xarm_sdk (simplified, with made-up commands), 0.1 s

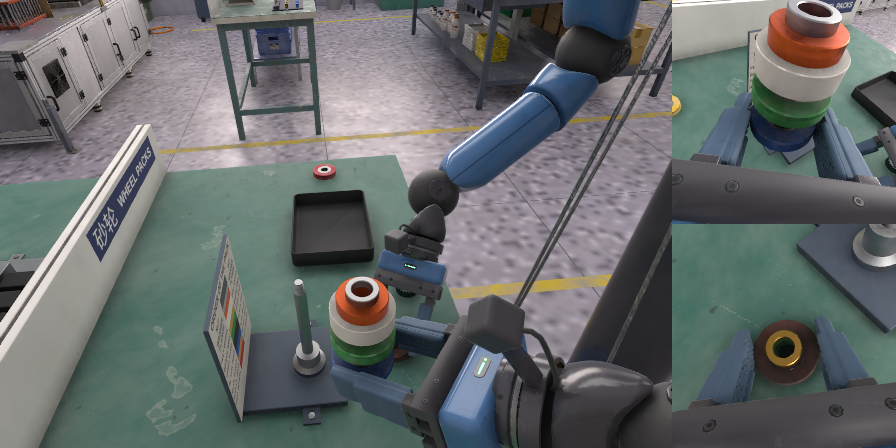R 396 -125 21, 60 43 -67, 58 -82 0, 54. L 512 -13 209, 40 -85 -34, -90 -43 0, 55. Camera 634 171 531, -36 -70 -62, -87 49 -4
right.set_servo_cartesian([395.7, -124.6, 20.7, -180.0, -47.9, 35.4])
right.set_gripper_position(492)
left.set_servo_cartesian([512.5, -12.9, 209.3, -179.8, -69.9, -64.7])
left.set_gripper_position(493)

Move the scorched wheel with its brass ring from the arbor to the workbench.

right.set_servo_cartesian([395.4, -124.6, 20.9, -180.1, -48.0, 35.5])
right.set_gripper_position(682)
left.set_servo_cartesian([512.0, -12.7, 210.3, -179.7, -70.0, -64.7])
left.set_gripper_position(405)
